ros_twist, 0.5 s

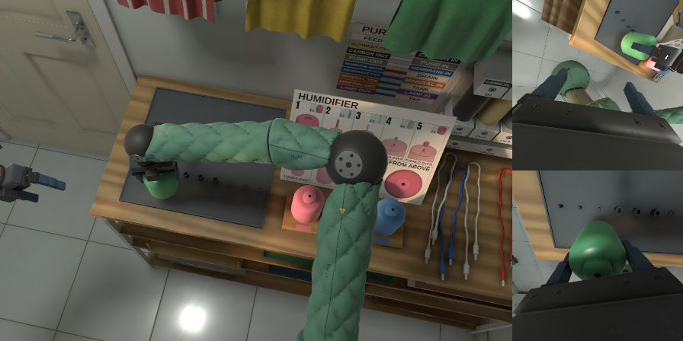R 665 107 122, 0 0 -100, 2 -100 0, 85. L 606 370 216, 0 -58 -81, 0 -81 58, 104. Base. Camera 147 -117 1330, 39 -3 -92, -8 -100 0

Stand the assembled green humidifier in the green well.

right_twist: {linear: {x: -0.032, y: -0.228, z: 0.079}, angular: {x: 0.01, y: 0.01, z: 0.10}}
right_gripper: {position: 0.075}
left_twist: {linear: {x: 0.000, y: -0.001, z: 0.001}, angular: {x: 0.00, y: 0.00, z: 0.00}}
left_gripper: {position: 0.104}
cmd_vel: {linear: {x: 0.000, y: 0.000}, angular: {z: 0.000}}
